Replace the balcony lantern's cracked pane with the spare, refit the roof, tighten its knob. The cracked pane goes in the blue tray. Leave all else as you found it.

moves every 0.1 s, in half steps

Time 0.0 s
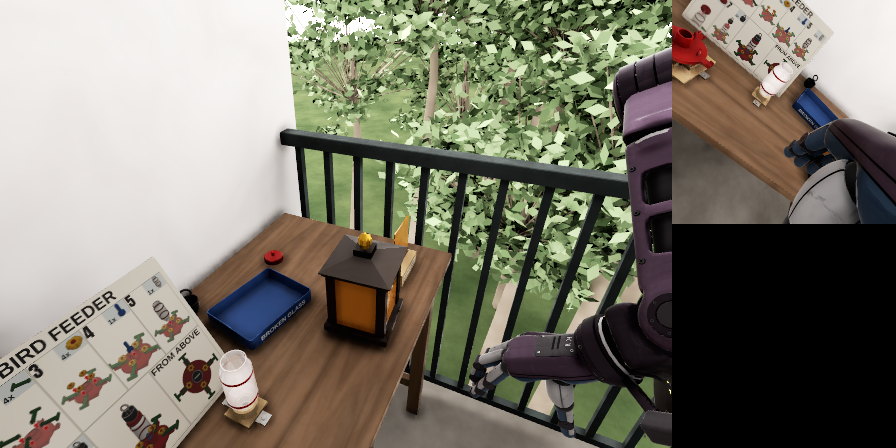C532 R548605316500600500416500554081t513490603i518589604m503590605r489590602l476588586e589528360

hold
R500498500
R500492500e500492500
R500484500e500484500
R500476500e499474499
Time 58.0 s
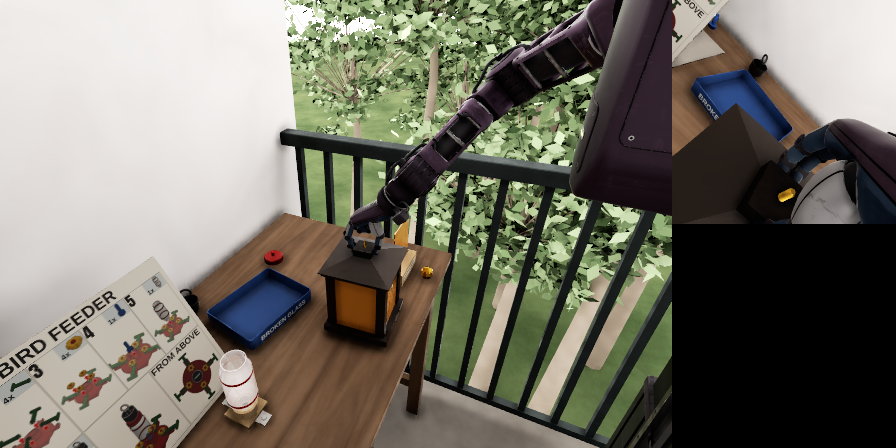C532 R509620419500600500407500538034t512515604i519562605m505562605r492534551l482533546e581539437

R500482497
R500460497r500500498l500501498
R500436497e508460517
R498418489e504454519
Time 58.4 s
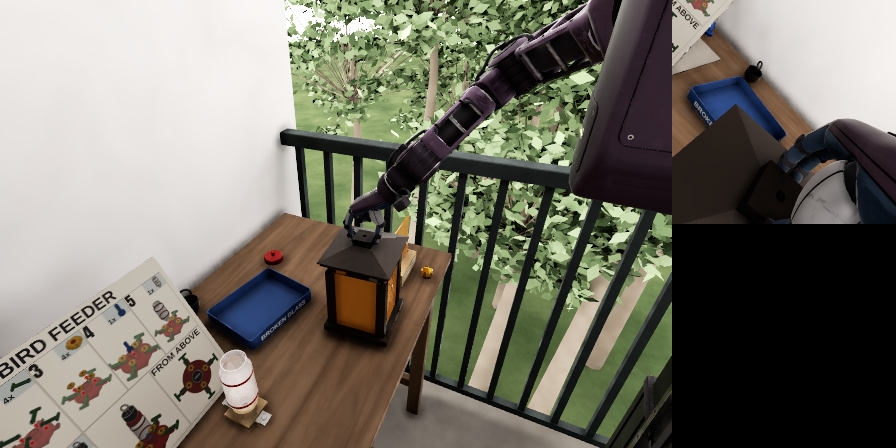C532 R509611418500600500407500538034t512516604i519562605m505562605r492534549l482534544e582535439

R491412470t503536486r500501498l500501499e494460514
R482430440e476482503
R471462410e447510487
R464490391e426534471
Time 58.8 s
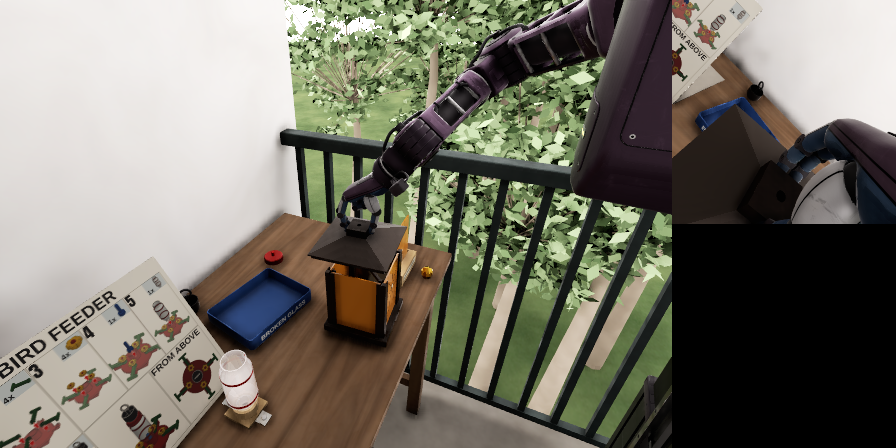C532 R505600406500600500407500538034t512516604i519562605m504562605r492535548l482535543e577531439

R462500383e418542459
R466512387e420546449
R467528391e424552439
R472554406m500482493r500501499e439558434
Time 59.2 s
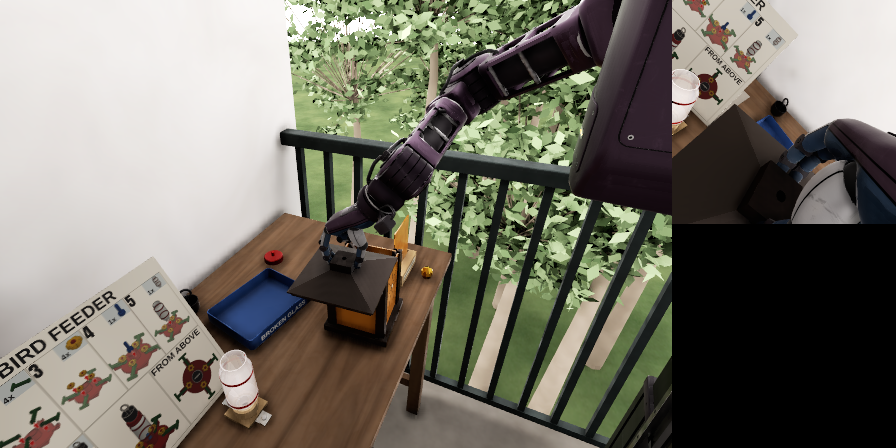C532 R498605384500600500407500538034t512516604i519562605m505562605r492535548l482535543e560541429

R478578427e460560436
R487598451e481558441
R495610474e496556449
R499616490e504552452
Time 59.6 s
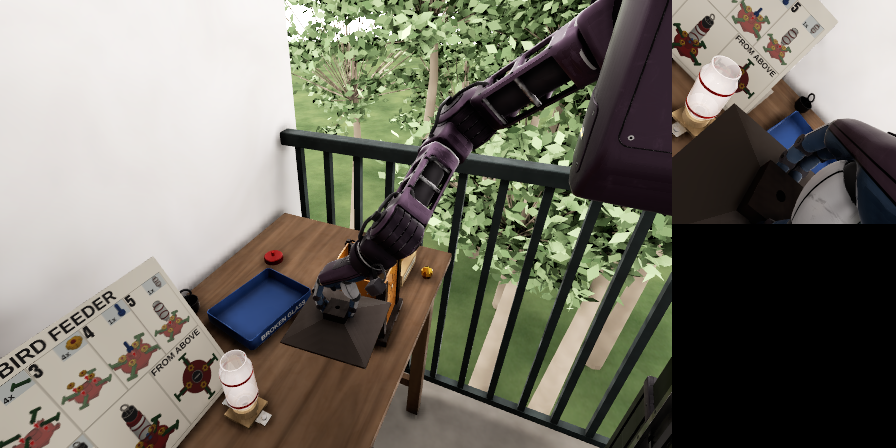C532 R495625375500600500407500538034t512516604i520562605m505562605r492535547l482535543e555552417

R501616499e507550449
R503614500e506548445
R503616500e504548436
R501604499e502544435
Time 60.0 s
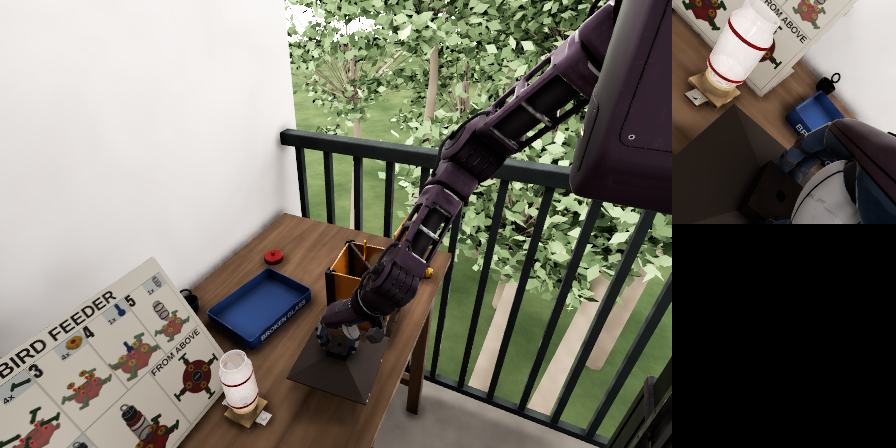C532 R495649375500600500407500538034t512516604i520562605m505562605r492535547l482535543e555562405

R503582500e499536441
R501562501
R501544501
R503526500
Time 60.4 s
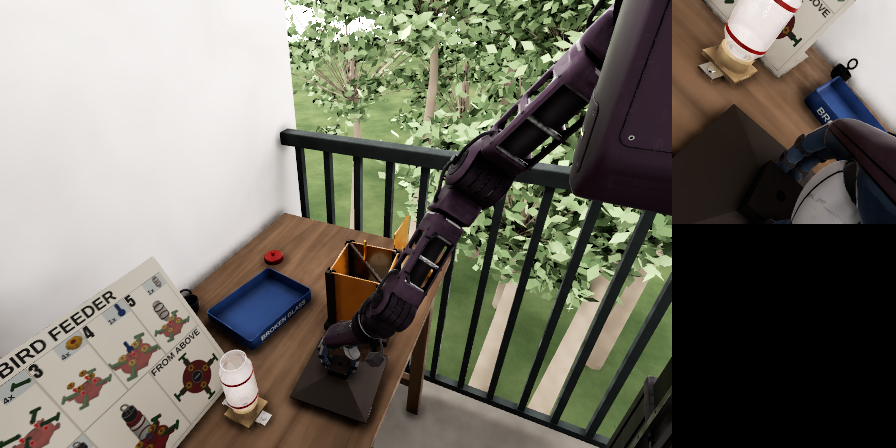C532 R495661375500600500407500538034t512516604i520562605m505562605r492535547l482535543e555568394

R501510499
hold
R500500500
hold
R500502500t503528491i499485496m500486495
Rt501510499i500495500m500495499
Rt500499500i500501500m500501500
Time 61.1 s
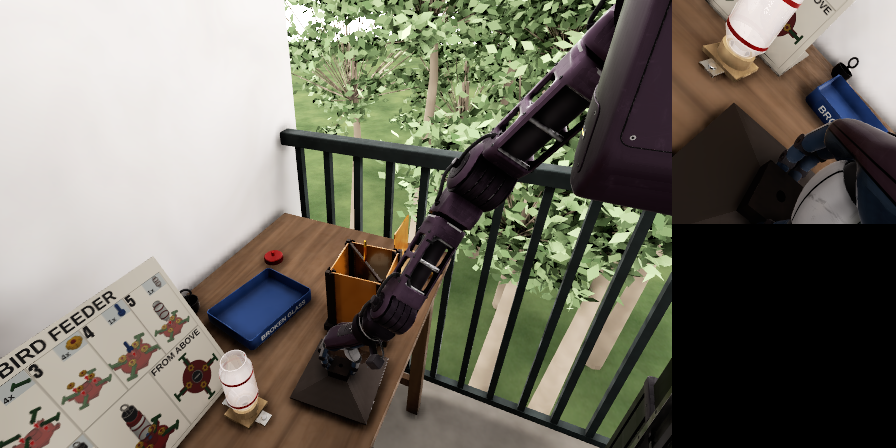C532 R495662375500600500407500538034t512515604i520562605m505562605r492535547l482535543e555569393

Rt500497500i500503500m500503500
Rt500496500i500505500m500505500
Rt500492500i500510500m500509500r500500503l500500501
Rt501494500i500507500m500509500r500499503l501498503
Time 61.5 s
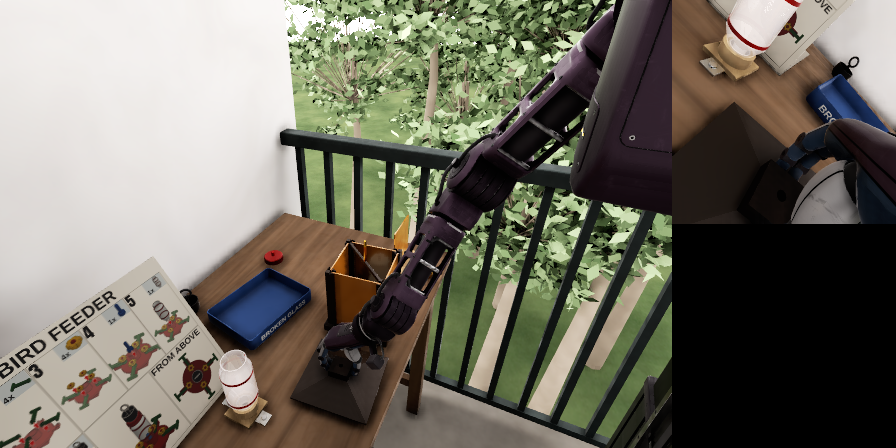C532 R495662375500600500407500538045t512510605i520567605m505567605r492535547l482535543e555569393

Rt501498500i500502500m500503500r500498506l500499504
Ri500499500r500500504l500499502
Rr500500502l501498503
R499496499t500501500r500500502l501499503
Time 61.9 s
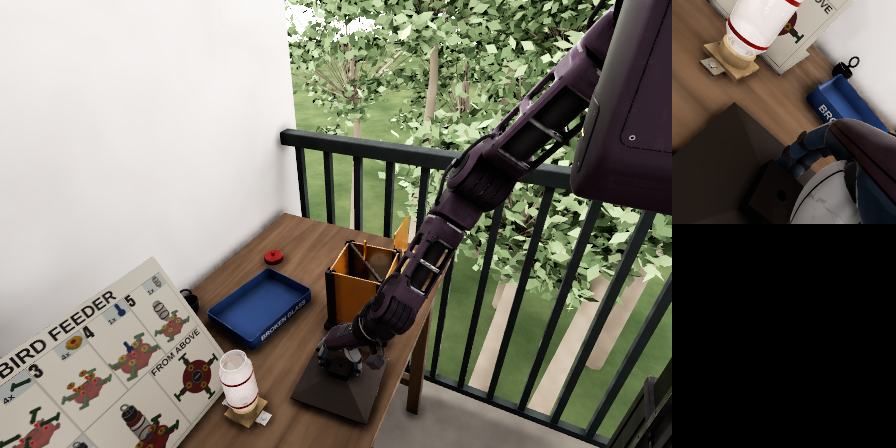C532 R495662375500600500407500538050t513508605i520570605m505571605r492534553l482533547e555569393

R499478499m500499500r500499503
R499462499
R501468499
hold
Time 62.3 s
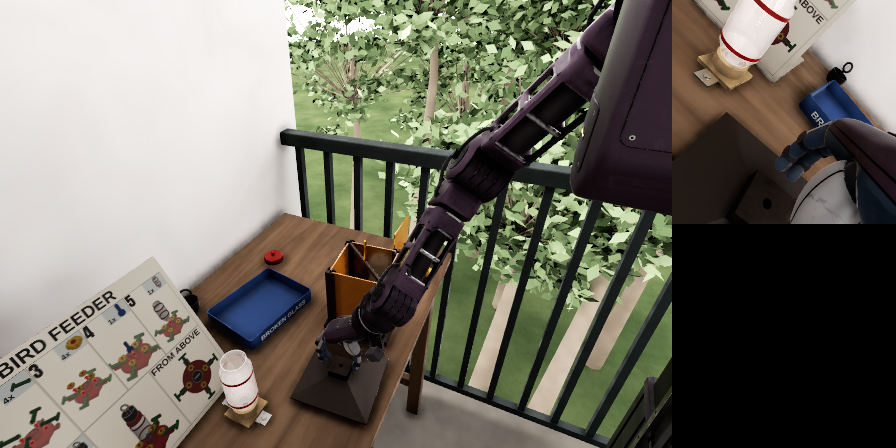C532 R495657375500600500407500538049t513508605i520570605m505570605r492533555l482533550e556567398

hold
hold
hold
hold
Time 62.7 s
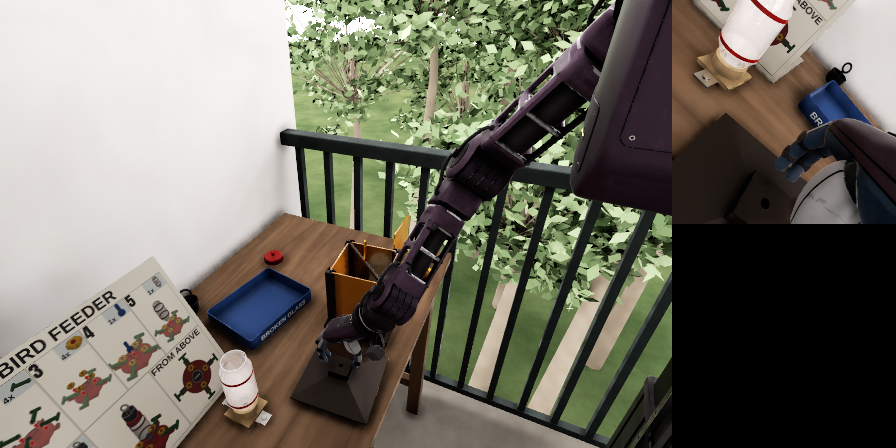C532 R495657375500600500407500538049t513508605i520570605m505570605r492533555l482533550e556567398

hold
R500502497
hold
hold
hold
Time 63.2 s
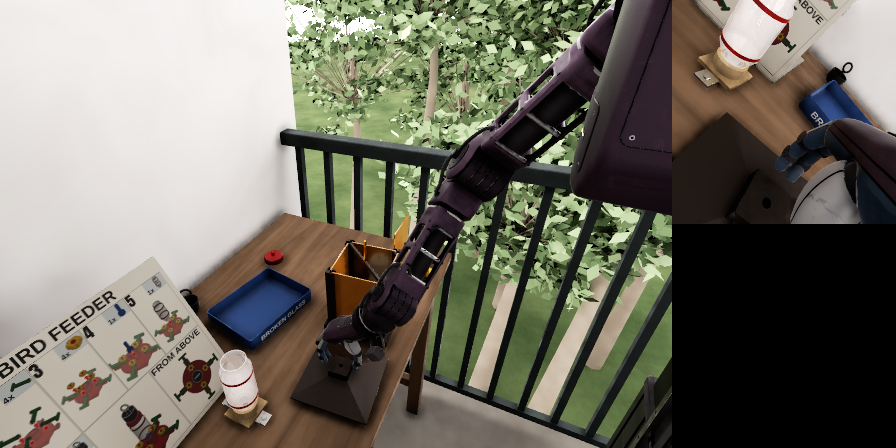C532 R495657375500600500407500538049t513508605i520570605m505570605r492533555l482533550e556567398

R500466500t500512500i500489500m500489500
R500432500t500509500i500496500m500496499r500500499e498470554
R501404501t500503500i500497500m500496500r500501500e496456569
R504392504t500504500i500495500m500495500e499452569
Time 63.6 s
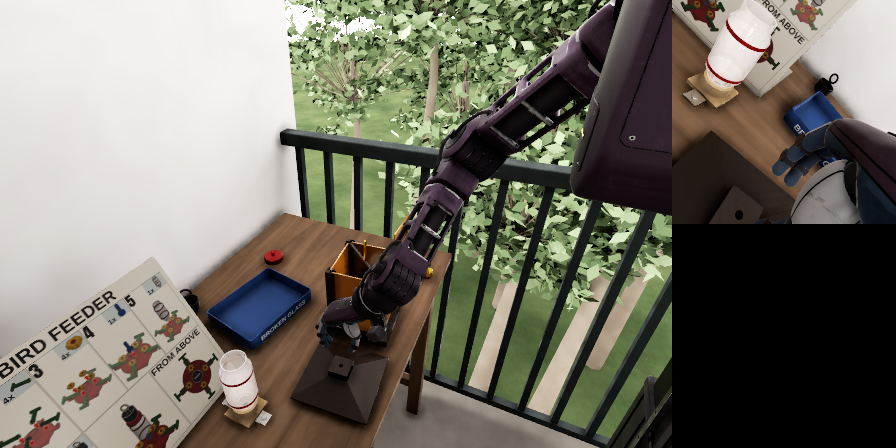C532 R495643375500600500407500538037t513515605i520565606m505564605r492534555l482533550e556562406

R515388519m500495500r500500501e512448574
R527394535m500495500e526446577
R545418557t501508498i499495499m500496499r500500499e544446579
R558442577t502520494i499490497m500490497r500500497l500500498
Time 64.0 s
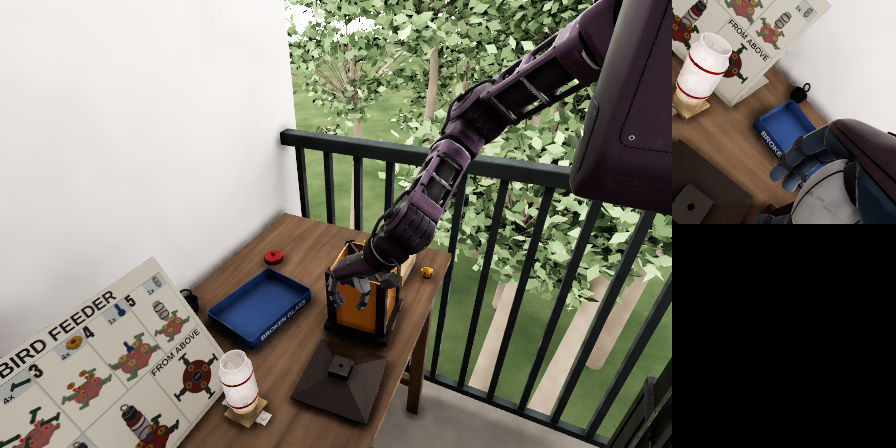C532 R502624384500600500407500538023t513522604i520557605m505558605r492534555l482533550e561552421

R568468590t499500500i500501500m500500501r499500500l500500501
R570486593i501503501m500503501r500500501l500500501
R569496591t499489503e582456549
R568500590t500495501i500502500m500502500e579454541
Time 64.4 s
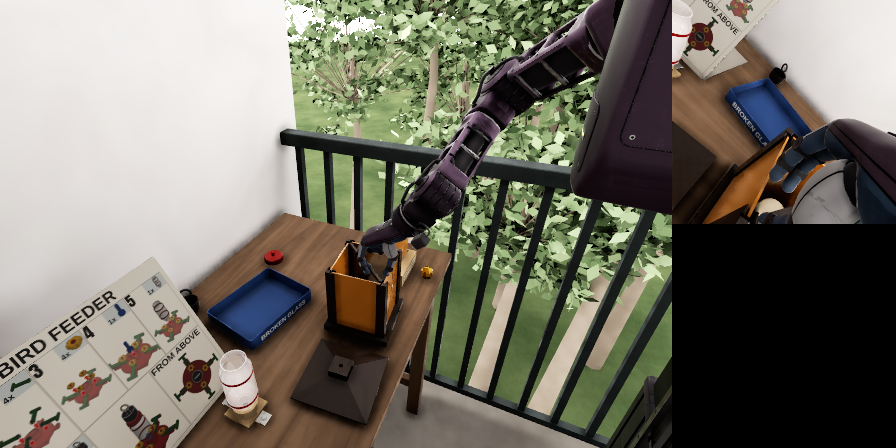C532 R516621403499600500407500538025t512521604i520558606m505559605r492534556l482533550e578543434

R555504574
R542510554
R522508526
hold
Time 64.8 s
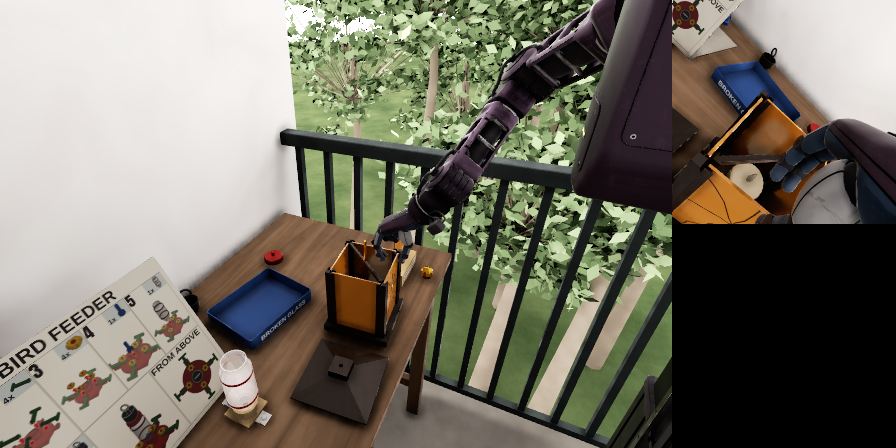C532 R524622413500600500407500538026t513520604i520559605m505559605r492534556l482533550e588538437

R499500499
hold
hold
R499524499t500506500i500496500m500495500
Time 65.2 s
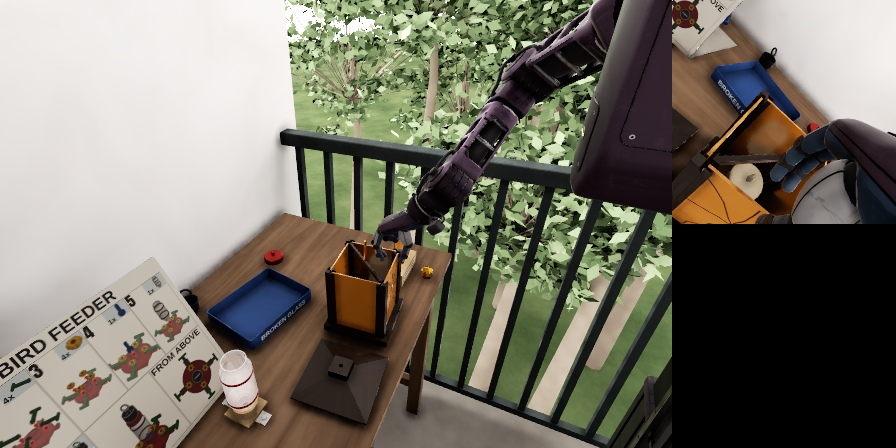C532 R524623413500600500407500538026t513520604i520559605m505559605r492534556l482533550e589538437

R496546498
R496556498t500506500i500496500m500495500
R497548497t500505500i500496500m500495500
R499532499501500499500t500504500i500496500m500495500e489514491
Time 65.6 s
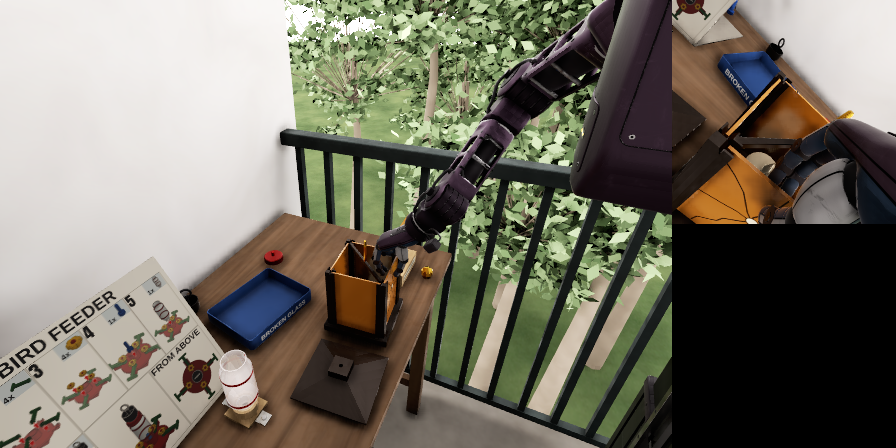C532 R523633413500600500407500538013t513527605i520554605m505552605r492534556l482533550e586544434

Rt500504500i500496500m500495500
Rt500504500i500496500m500495500
Rt500504500i500496500m500495500
Rt500505500i500496500m500495500
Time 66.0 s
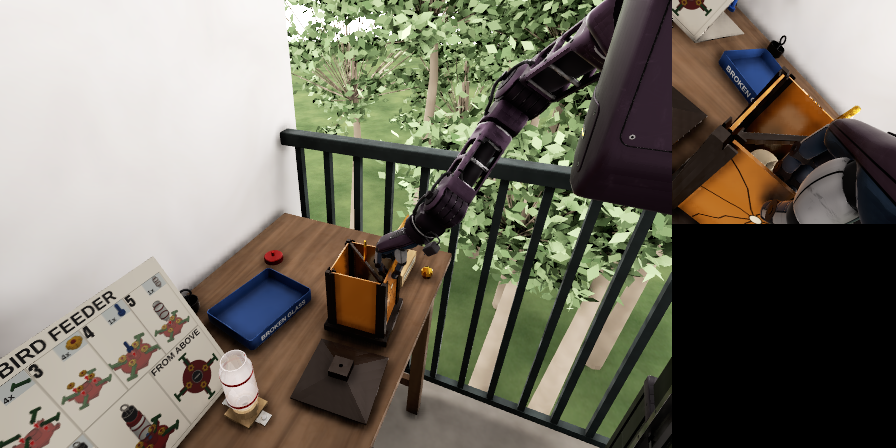C532 R523634413501600500407500538004t513531605i520549605m505546606r492534556l482533550e585545434

Rt500500499i500495500m500495500
Rt500499500i500495500
Ri500495500m500499499
Rt500509498i499498499m500496498
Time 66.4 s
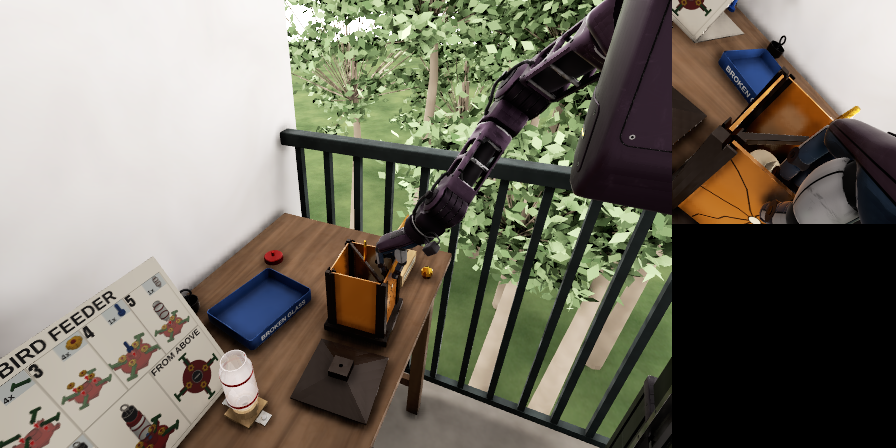C532 R523634413500600500407500538002t513529605i520544606m506544606r492534556l482533550e585545434

Rt502523491i498493496m499491495r500500498l500500498
Rt504534482i497487493m498485491
R500498497t505534479i496485491m498483489r500500497l501500498
Ri497484492m497482489l501500498
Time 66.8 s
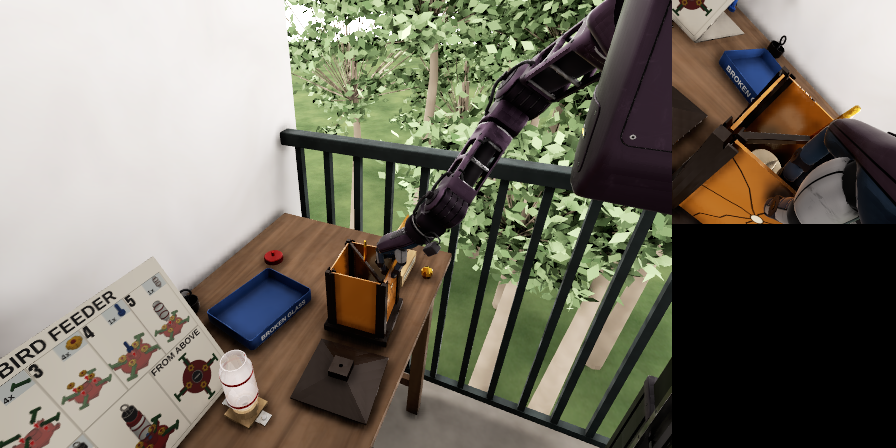C532 R523634413500600500407500538000t512534604i518543604m505543605r492534553l482533548e585545434

R499490499t506533481r500500498
R499476499i497485493r500500498l500500498
R499454499t505533480r500500498l500500498
R500430497
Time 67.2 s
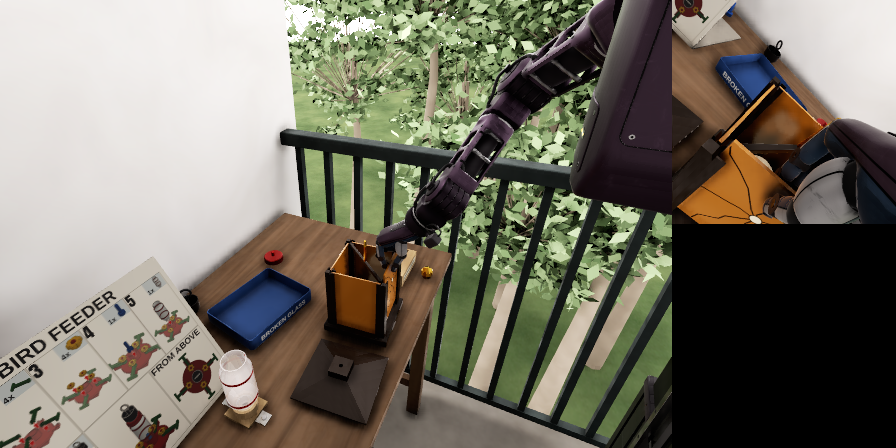C532 R523628413500600500407500538000t513533604i518543605m506543605r492534551l483533546e586542435

R499414499i498485492r500500498l500500498e516450526
R499402499e517442527
R500400497e519442523
R500398497t505533480r499501498l500501499e521444519
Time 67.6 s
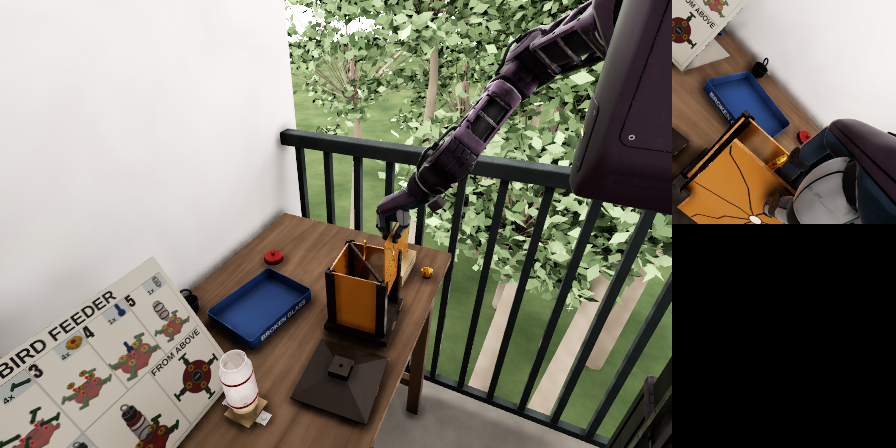C532 R523608413500600500407500538000t513533604i519543605m506543605r492534549l482533544e590531440

R500398497e521446516
R500404497e521450513
R499424499494508500500e514460509
R497458497486520497500e503476506
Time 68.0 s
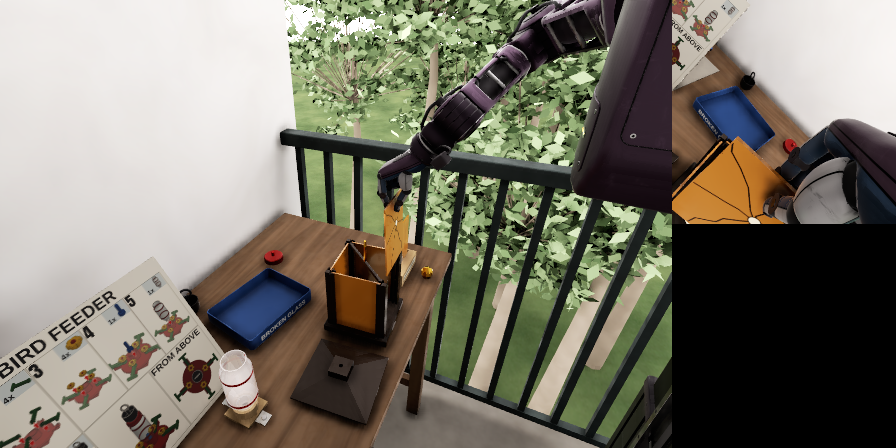C532 R523591413500600498409501541000t513534604i519543605m506543605r491535548l482534544e594522443

R494480497476534492500e493492501
R493488496469544490500e490494501
R492488497466548490500e493496501
R494488497465550489500e496496501
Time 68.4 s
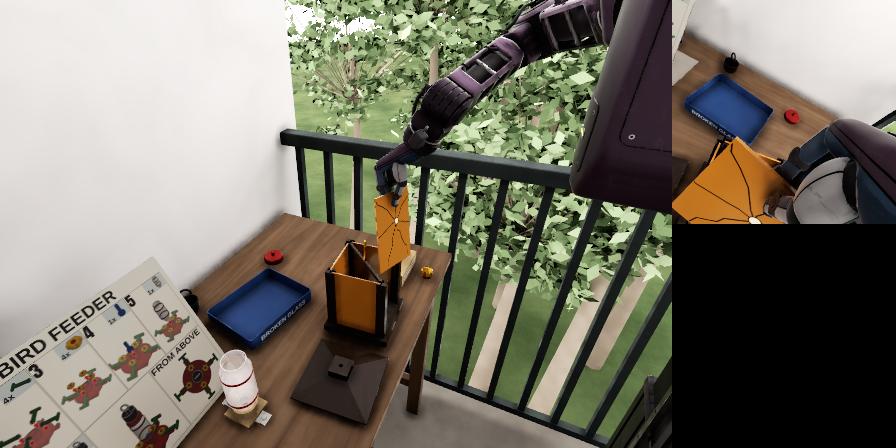C532 R522588412503597476425518564000t513534604i519543605m506543605r491535548l482534544e592520444

R496488496465550489500e496494501
R496488496465552489500
R495490494466550490500
R490494490466550490500
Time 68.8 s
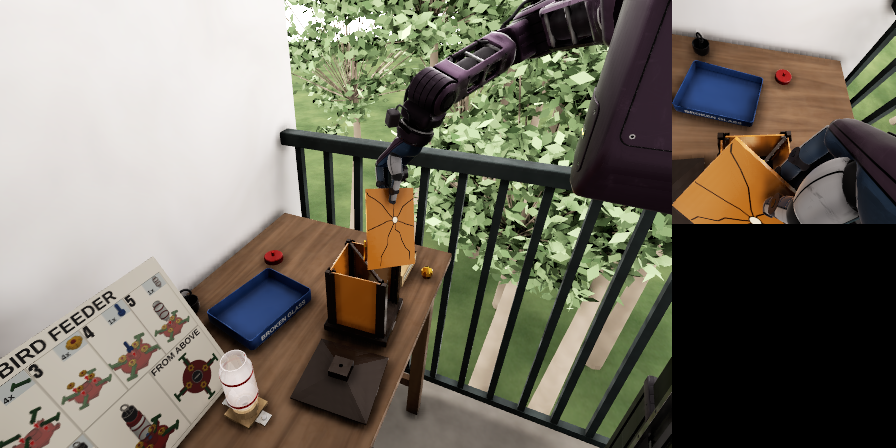C532 R521586411497588453453540579000t513534604i519543605m506543605r491535548l482534544e591519444

R488498484464550490500
R482500478464550490500
R481504474466550490500t504533481i497486493m497482488r500501499l500501499
R481506474466550490500
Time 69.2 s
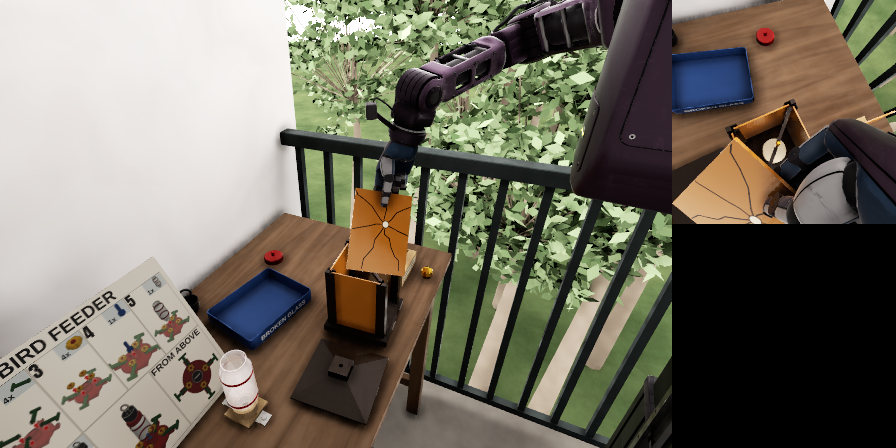C532 R517586406482575436485562577000t513534604i520543605m506543605r491535548l482534543e588522443

R483506473466550490500
R483506473465550492500i495488494r500501499e489510497
R484506471464548490500
R481504471464550490500t504534480i495490495
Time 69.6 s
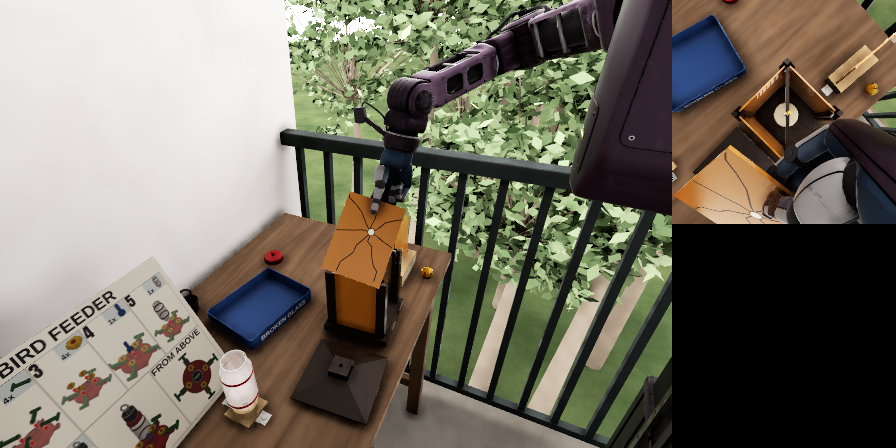C532 R513587400463559429514580559000t513533604i523542604m506543605r491536547l482535543e586524443

R484504474469546490500
R487504477475536493500
R492502483483524497500
Ri495489494
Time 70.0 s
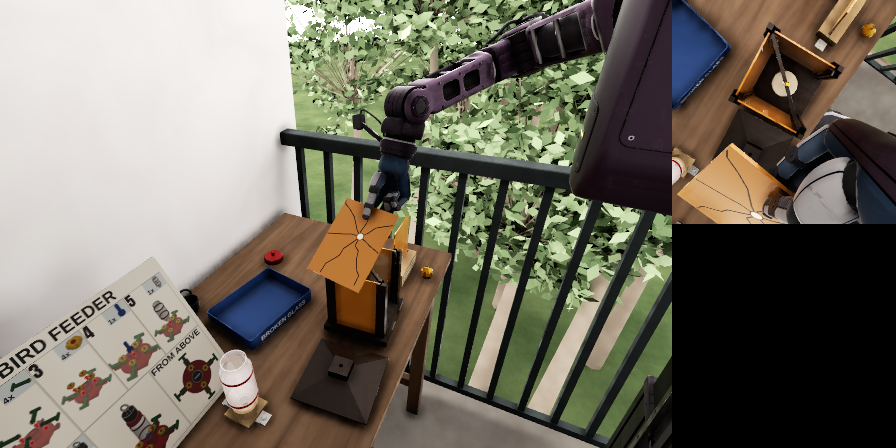C532 R510588397448550431530587540000t513533604i522542604m506543605r491536547l482535543e585527442

hold
R500500497500500500500
hold
hold
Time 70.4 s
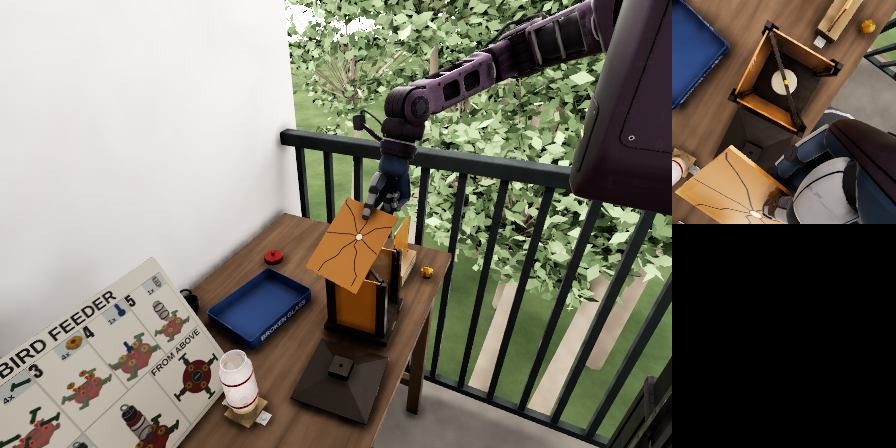C532 R510588397448550431530587540000t513533604i523542604m506543605r491536547l482535543e585528441

B506500500
B516500500
Rt505534480 B527501500
B537501500
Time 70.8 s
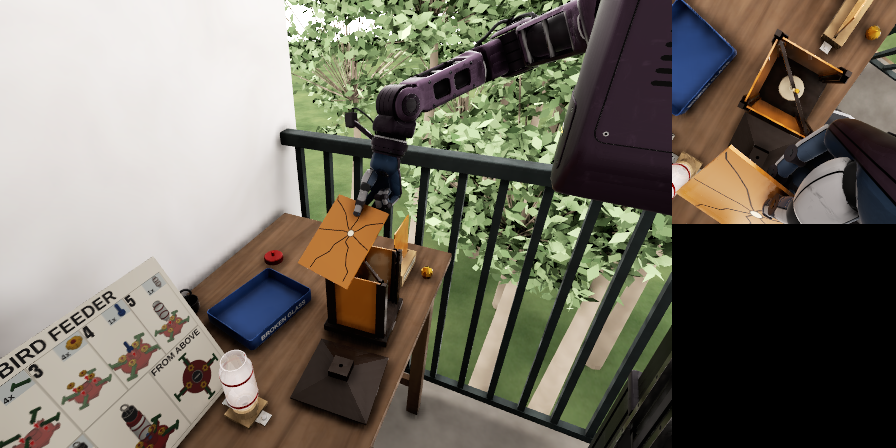C532 R504587400448550431530587540000t513533604i523542604m506543605r491536547l482535543e580528444

R490502504 B547501500
B554501500
Rt506534479 B559502500
B561502500
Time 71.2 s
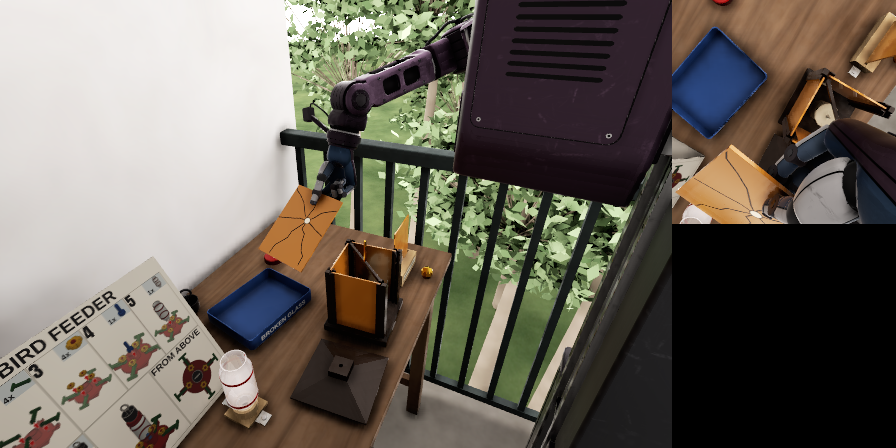C532 R483587413448550431530587540000t513533604i523542604m506543605r491536547l482535543e561528456

B561502500
B559502500
Ri494488494 B556501500
B550501500
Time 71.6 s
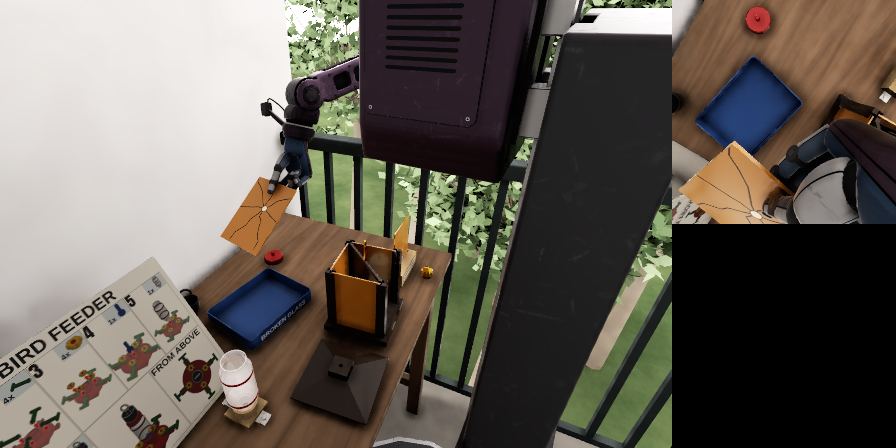C532 R461588426448550431530587540000t513534604i518544605m506542605r491536547l482535543e539528469

B542501500
Rt505533480i500483491 B533501500
Rt503532481m498485490 B522501500
B511500500
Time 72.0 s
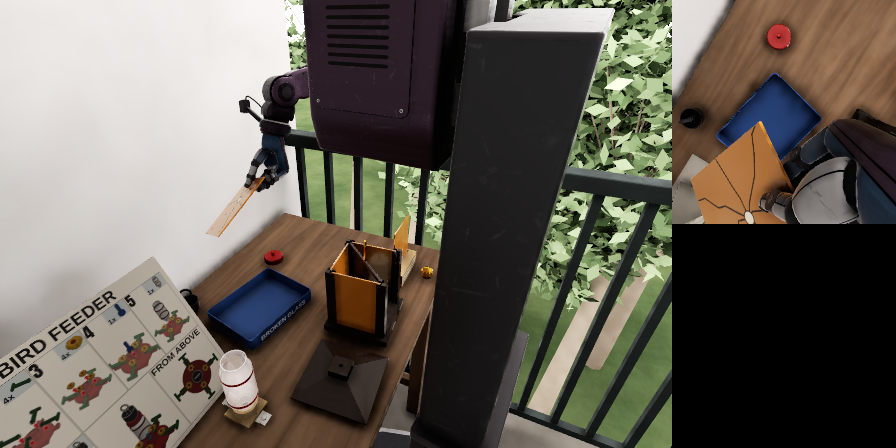C532 R450588432448550431530587540000t518535604i518546605m505539604r491536547l482535543e527527476

hold
Rt499532481m498487491
hold
hold
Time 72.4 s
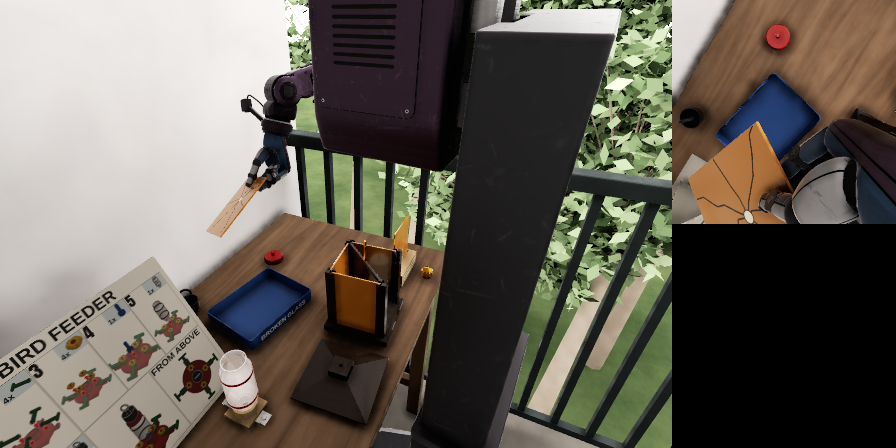C532 R451587432448550431530587540000t517534604i519545605m505540604r491536547l482535543e527528477

Rt498532481
hold
hold
Rt497532481m498488492
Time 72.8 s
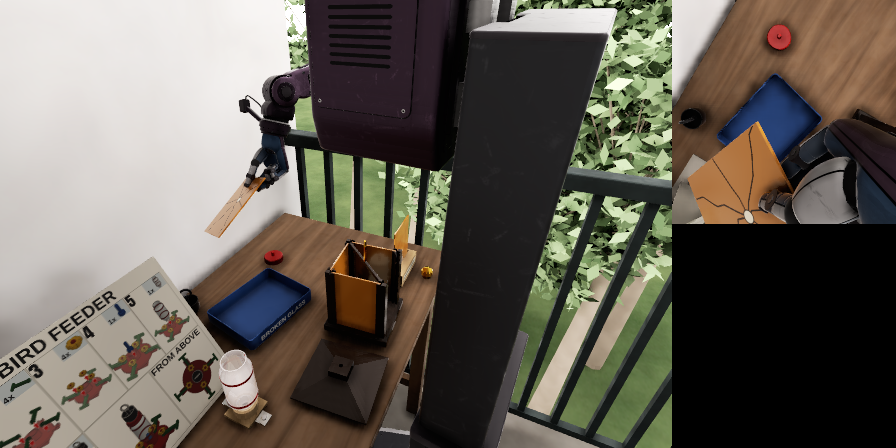C532 R451588432448550431530587540000t517534604i519545605m505540604r491536547l482535543e526528477

hold
hold
R499532499t496532481
R497566497
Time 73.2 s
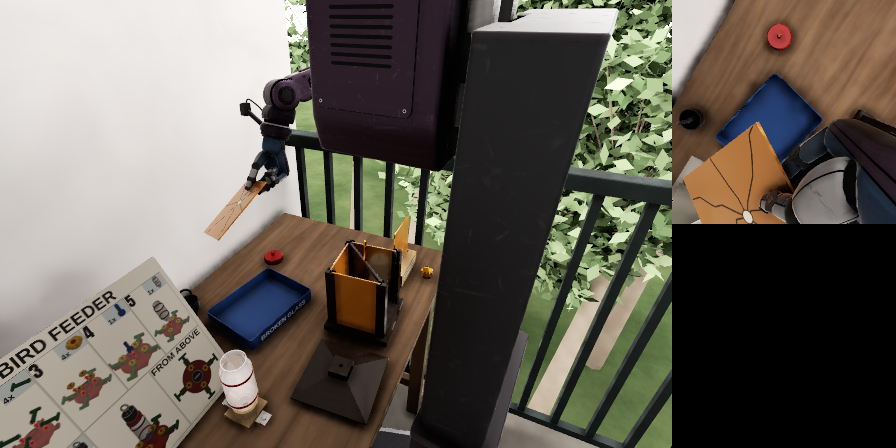C532 R451592432448550431530587540000t517534604i519545605m505540604r491536547l482535543e526528477

R497596497
R497608497
R499616499t495532480i497483491
R499618499e477552470
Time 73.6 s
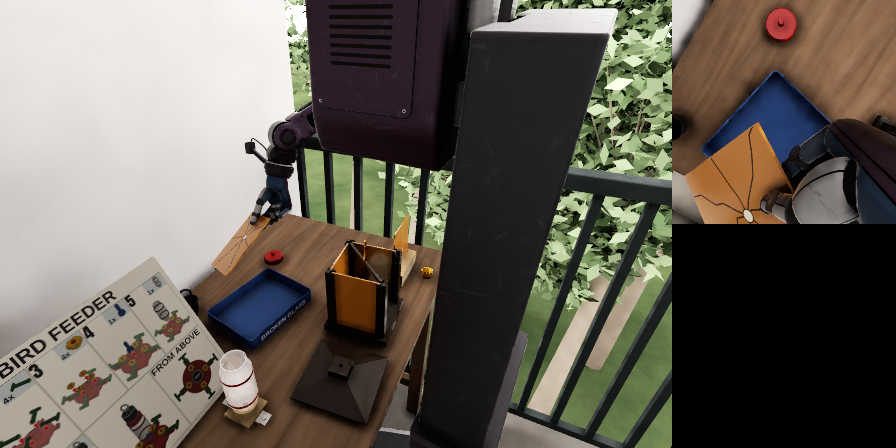C532 R450614432448550430530587540000t516534604i519545605m505540604r491536547l482535543e523539472

R499616499e471552466
R497616497
R496616496
R495612491t494532480m498488492
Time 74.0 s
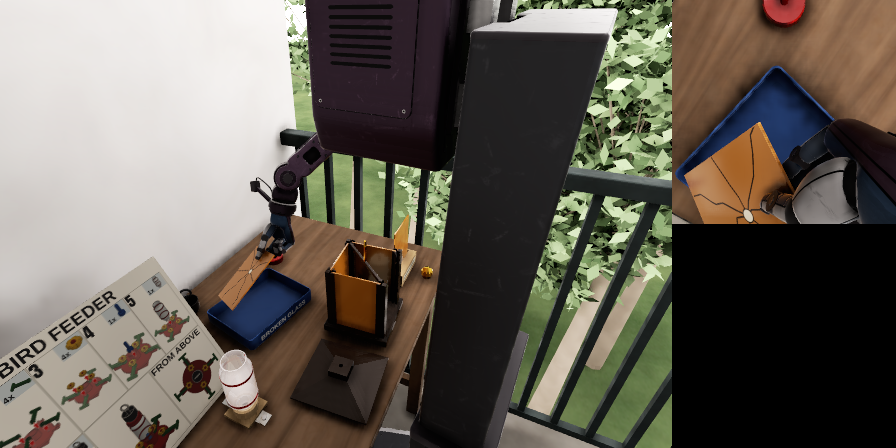C532 R449638432448550430530587540000t516534604i518545605m505540605r491536547l482535543e517551464

R493594490
R495572491
R499550496
R501536501
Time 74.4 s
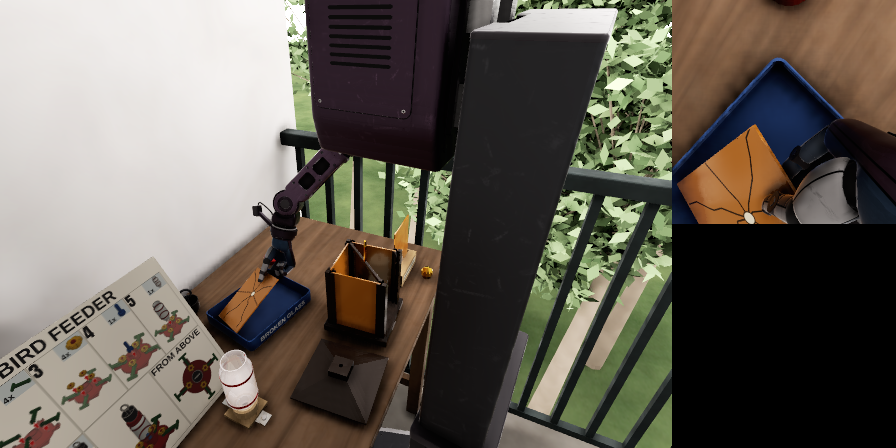C532 R448651431448550430530587540000t514534604i518545605m505541605r491536547l482535543e512560453

R504528507
R507526507t495531481m498486491
R508524509
R507522507
